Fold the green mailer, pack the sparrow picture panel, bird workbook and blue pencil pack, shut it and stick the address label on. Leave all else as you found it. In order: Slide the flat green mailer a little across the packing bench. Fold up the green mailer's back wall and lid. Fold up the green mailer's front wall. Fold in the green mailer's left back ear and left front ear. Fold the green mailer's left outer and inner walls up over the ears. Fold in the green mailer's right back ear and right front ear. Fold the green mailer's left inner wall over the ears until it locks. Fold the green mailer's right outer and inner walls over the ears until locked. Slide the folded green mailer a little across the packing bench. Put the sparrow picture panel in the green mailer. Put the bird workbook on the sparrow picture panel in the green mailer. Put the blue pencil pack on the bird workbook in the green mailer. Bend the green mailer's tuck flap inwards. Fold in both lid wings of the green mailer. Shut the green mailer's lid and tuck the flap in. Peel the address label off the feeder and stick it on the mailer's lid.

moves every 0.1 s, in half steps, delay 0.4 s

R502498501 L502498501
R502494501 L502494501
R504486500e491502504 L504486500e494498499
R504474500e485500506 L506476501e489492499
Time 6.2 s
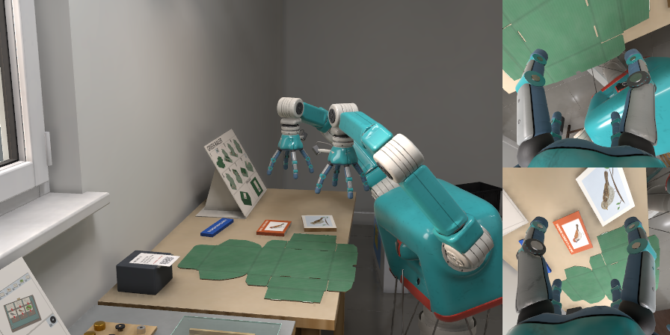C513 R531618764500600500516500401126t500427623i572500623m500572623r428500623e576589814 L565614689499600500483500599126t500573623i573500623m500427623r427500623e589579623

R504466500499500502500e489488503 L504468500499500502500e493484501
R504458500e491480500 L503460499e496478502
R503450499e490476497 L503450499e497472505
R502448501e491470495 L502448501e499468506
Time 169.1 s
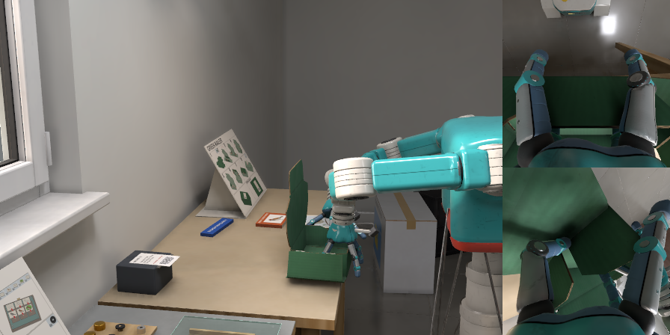C513 R560660711483575436481434427064t500462623i595500609m500540623r403500607e623608792 L562665671498600501551502414126t500573623i572500623m500427623r427500623e559587602

Rt500497501
hold
Lt500499501i500500501
hold
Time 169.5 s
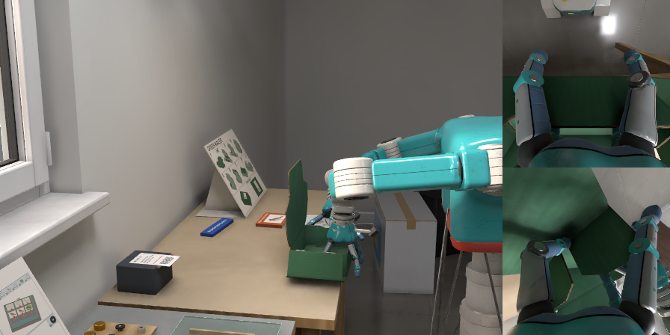C513 R560660711483575436481434427064t500463623i589500615m500540623r403500607e623608792 L562665671498600501551502414126t500572623i573500623m500427623r427500623e559587602

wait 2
L501490498r507500502
L501468498
L500440500498498495500t500501500m500504502r504500501
L499422497t500502499m500497499r496500499
Ri499500500 L498414496m500495498r494500498e500446488
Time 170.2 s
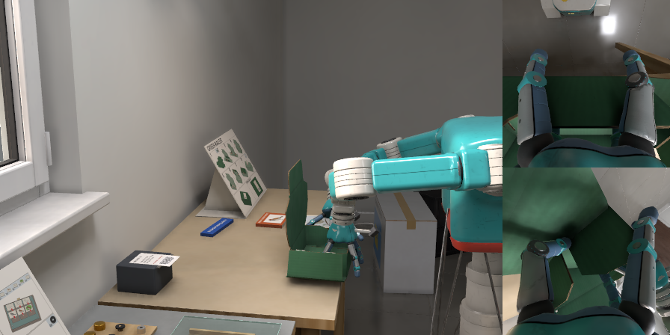C513 R561660711483575436481434427063t500463623i587500616m500540623r402500607e623608792 L562665671498600501551502414126t500571624i573500623m500427623r428500623e559587602

L493416489e501446482
Re497500498 L472430461e502458455
Ri501500499 L452450431e505474431
L438476414e509488420
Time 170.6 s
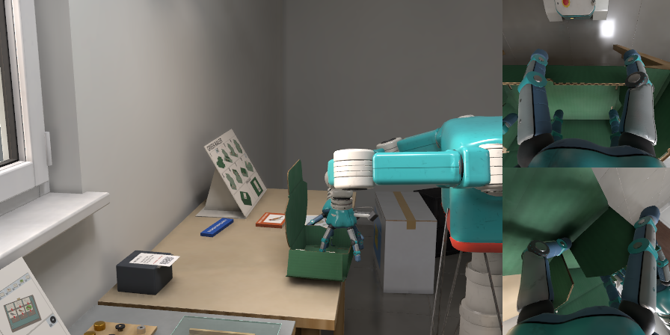C513 R561660711484575436481434427063t500463623i588500615m500540623r402500607e623608792 L562652671500600500552500414126t500572624i573500624m500431625r431500625e558581601

Ri502500498 L439502417e510502430
L455526442
L474546469
L487562486
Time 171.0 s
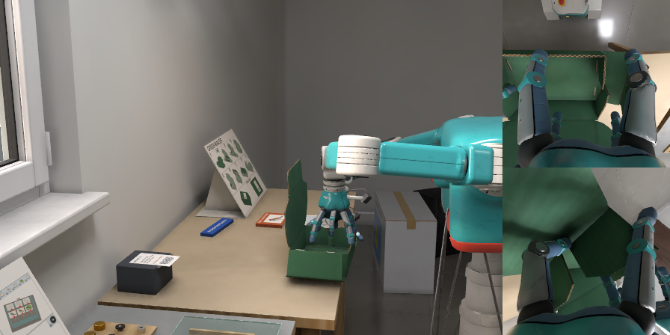C513 R561660711484575436481434427063t500464623i587500616m500540623r402500607e623608792 L554639660500600500551500414126t500573623i573500624m500428623r428500623e559571591

L496568495
L500560500
L502548501
L503534499
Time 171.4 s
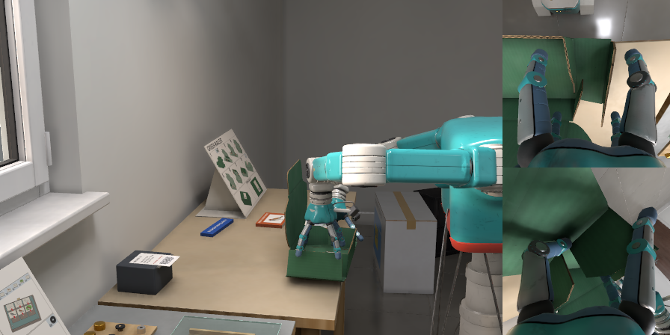C513 R561660711484575436481434427062t500464623i587500616m500540623r402500607e623608792 L545646649501600500552499414126t500573623i573500624m500428623r428500623e560574581

L503524499
L502512501
hold
hold
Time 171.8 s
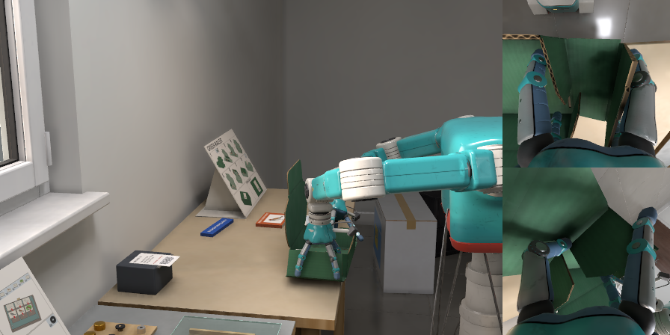C513 R561660711484575436481434427062t500464623i587500616m500540623r402500607e623608792 L545659649501600500551499414126t500573623i573500624m500428623r428500623e560582582

L501502498
L498504496
L498504496t500498500
L500504500t500498500
Lt500499500
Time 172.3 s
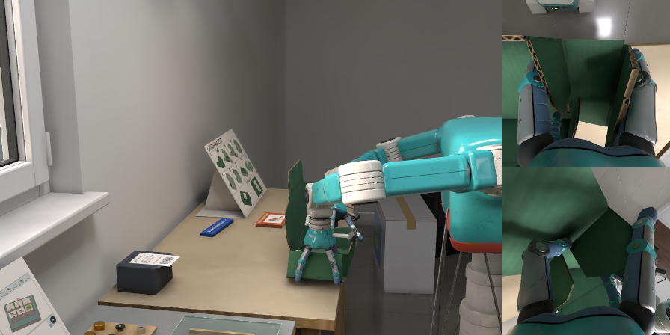C513 R561660711484575436481434427062t500464623i587500616m500540623r403500607e623608792 L545661649501600500552499414126t500574623i573500624m500428623r427500623e560584582

L502496504t500501500e499494506
L502490504
L502488504
L502486504499500502500
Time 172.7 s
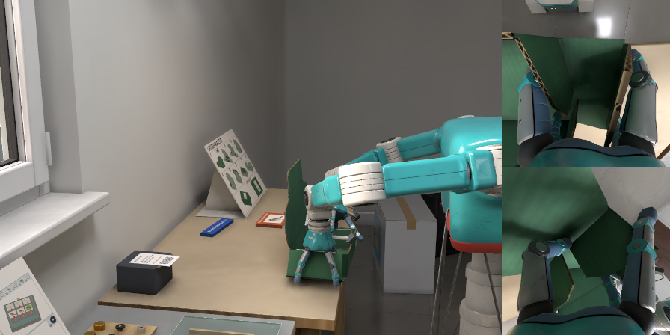C513 R561660711484575436481434427062t500464623i587500616m500540623r402500607e623608792 L544663649501600500551499414126t500572623i573500624m500428623r427500623e560585582

L502486505496500502500t500499501
L502484508495500502500
L504484509495500502500
L504484514495500502500
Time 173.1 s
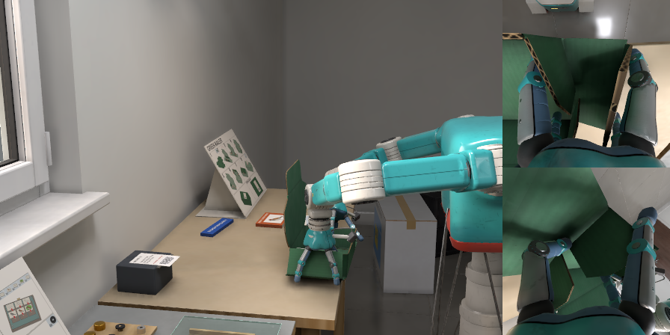C513 R561660711484575436481434428062t500464623i587500616m500540623r402500607e623608792 L544662650501600500551499414126t500573623i573500624m500428623r427500623e560584583

Ri499500501 L504484514493500501500
L504488509495500502500t500498501
Ri498500501
Ri499500501 Lt500497501r501500501
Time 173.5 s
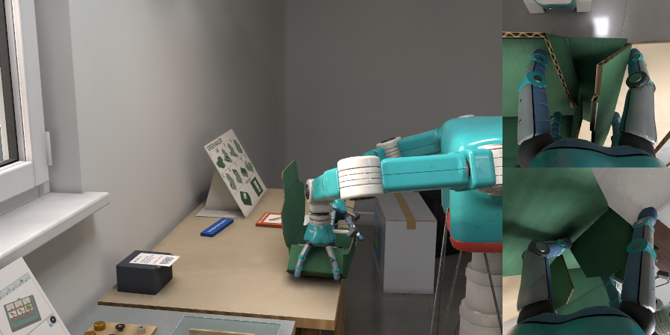C513 R561661711484575436481434428062t500464623i587500616m500540623r402500606e623608792 L545659651499600496551497414126t500574623i573500624m500428623r427500623e559582585

hold
hold
hold
L503494511497500501500
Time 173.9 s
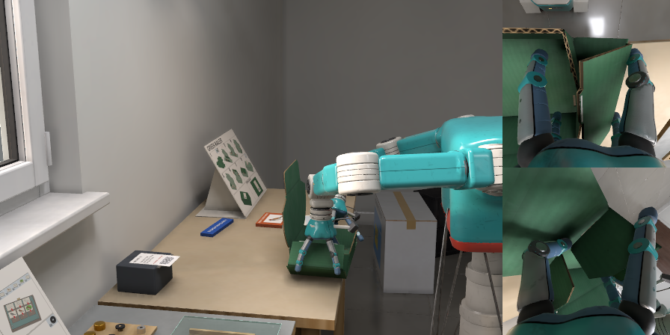C513 R561661711484575436481434428062t500464623i587500616m500540623r402500606e623608792 L545657653498600492551494414126t500574623i573500624m500428623r427500623e559581589

L505488519495500502500
L506484526r502500500
L507484529r503500501
L508486530505500498500t500496501
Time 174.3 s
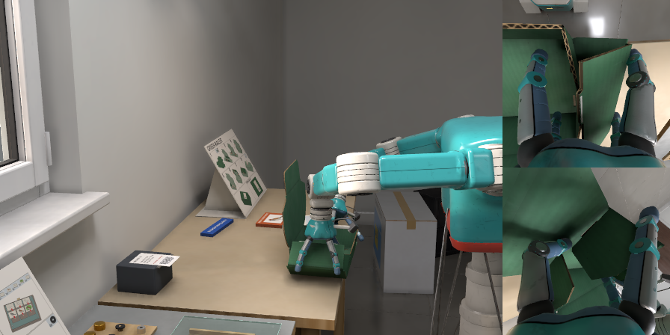C513 R561661711484575436481434428062t500464623i588500616m500540623r402500606e623608792 L545657653498600492551494414126t500573623i573500624m500428623r426500623e559581589

L508488527511500497500r503500501
L508488523515500497500
L507490520518500496500t500497501
L506490517519500495500
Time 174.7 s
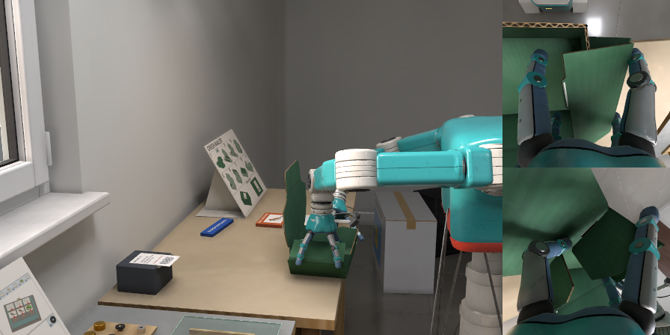C513 R561661711484575436481434427062t500464623i588500616m500540623r402500607e623608792 L546654657498599490551492415126t500574623i573500624m500428623r426500623e558580594

L504490514519500495500
L503492511515500497500
L502494508510500499500
Lt500500501
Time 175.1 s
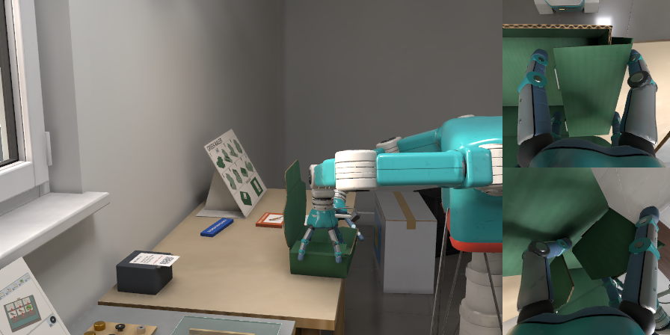C513 R561661711484575436481434427062t500464623i588500616m500540623r402500607e623608792 L548652663500600499551499414126t500572623i573500624m500428623r428500623e558580593

L502496501
Lr500500501
Lt500499500
Ri499500500r504500504 L500498500
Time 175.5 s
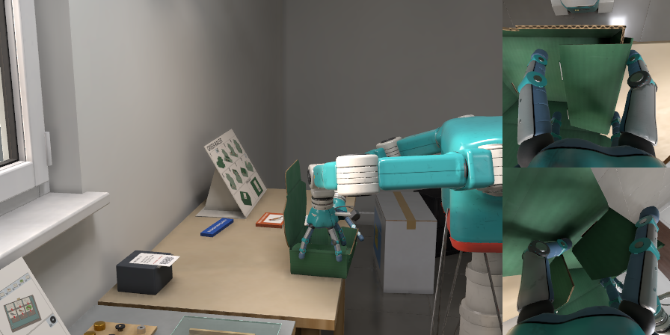C513 R561661711484575436481434427062t500464623i588500616m500540623r402500607e623608792 L548650665503599510551507414126t500571623i573500624m500428623r428500623e559582590

Ri494500504r511500509 Lr501500500
Rr512500509
Ri495500503r511500508
Rt500495501r506500505 Lt500500499
Ri496501503r504501503 Lr499500499
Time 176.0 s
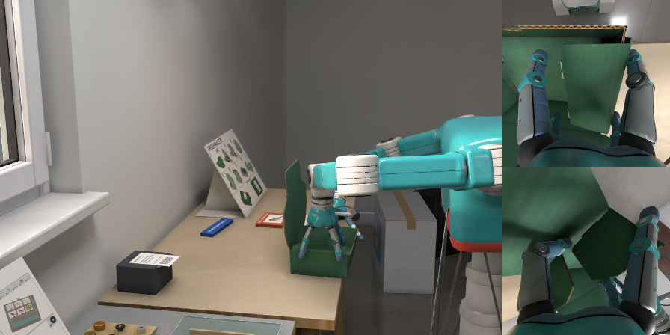C513 R561661711484575436481434427062t500464623i588500616m500540623r402500607e623608792 L548650666503599511551508414126t500572624i573500624m500428623r427500624e559582590

Ri498501501r504501503
Lt500501500
hold
Lt500500501
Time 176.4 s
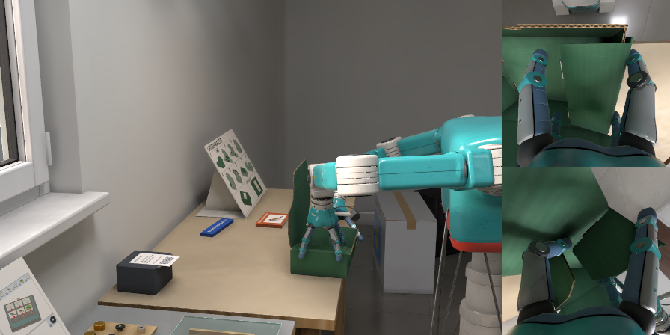C513 R561661711484575436481434428062t500464623i585500617m500540623r406500610e623608792 L548650666503599511551508414126t500572623i573500624m500428623r428500624e559582590

hold
Lr500500501
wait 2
R501502498497498498500 Lr501500500
R503502499496498500500
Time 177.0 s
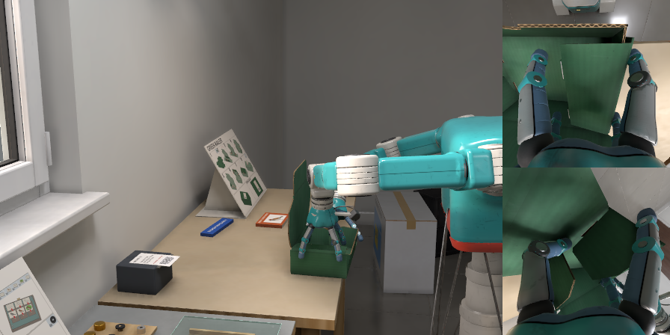C513 R561661711484575436481434428062t500464623i585500617m500540623r406500610e623608792 L548650666503599511551508414126t500573623i573500624m500428623r426500623e559582590

R503502499496498500500 Lr501500500
R503502499494498499500i497500502 Lr501500500
R503502499494496499500
R503502499496496500500i496500502
hold
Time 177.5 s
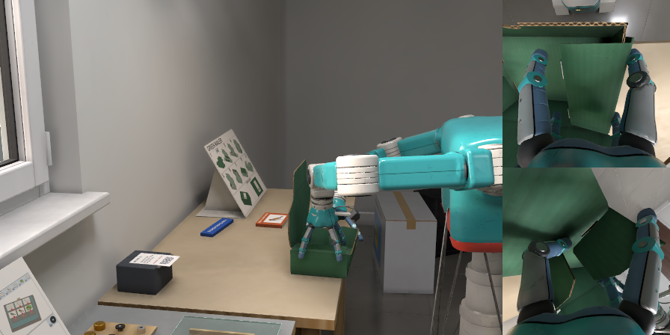C513 R561660711484574434482432429062t500464623i585500617m500540623r406500610e623608792 L548650666503599511551508414126t500573623i573500624m500428623r427500623e559582590

R503502499498500499500
Lt500498500
hold
Ri494500503 L502496501502500501500t500498501
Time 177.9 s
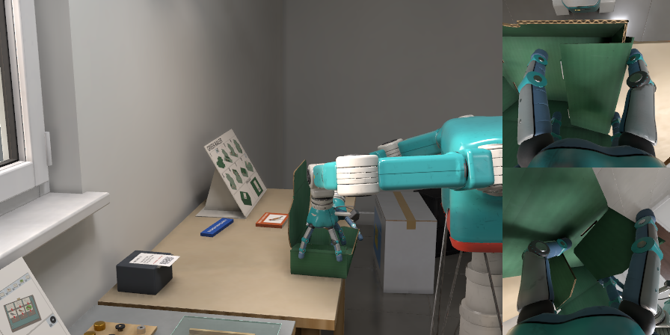C513 R561660711485571432483430431062t500464623i584500618m500540623r406500610e624610792 L548650666503599511551508414126t500573623i573500624m500428623r427500623e559582590

Ri486500506 Lt500499501
hold
Ri489500505 L500498500
Rt500495501i493501503r505500504
Ri495501503 Lr500500501
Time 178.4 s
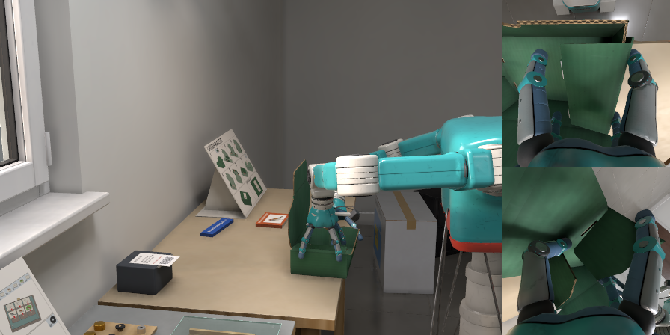C513 R561660711485571431483430431062t500464623i583500618m500540623r406500610e625610792 L548650666503599512551508414126t500572623i573500624m500428623r427500623e559582589

Ri495501502
hold
Lr501500500
hold
hold
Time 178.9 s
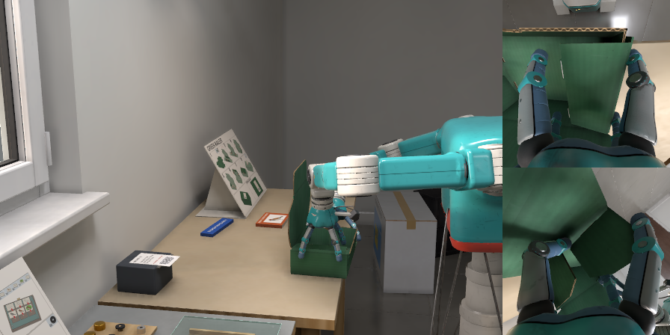C513 R561660711485571431483430431063t500463623i579500620m500540623r406500610e625610792 L548650666503599512551508414126t500573623i573500624m500428623r427500623e559582589

Ri490500503
hold
Lt500499500
Ri493500503
Ri494500502r506500504
hold
Rr505500504
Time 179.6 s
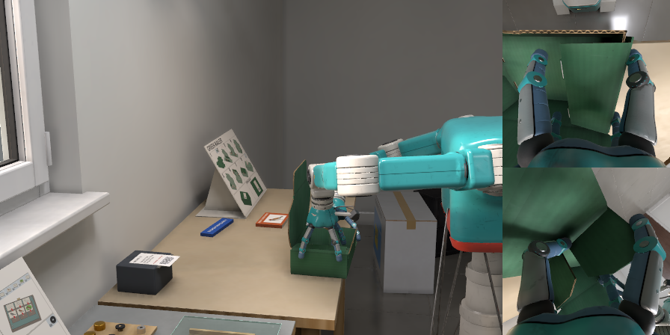C513 R561660711485571431483430431063t500463623i576500620m500540623r406500610e625610792 L548650666503599512551508414126t500573623i573500624m500428623r427500623e559582589

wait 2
L500492496509500496500i492500499m500509500e502496485
L499488493519500495500i488500499m500512500
L499488490521500496500i490500499m500512500
L500490491518500496500i490500499m500511499
L499492493511500497500t500493502i492500501m500508501r509500503
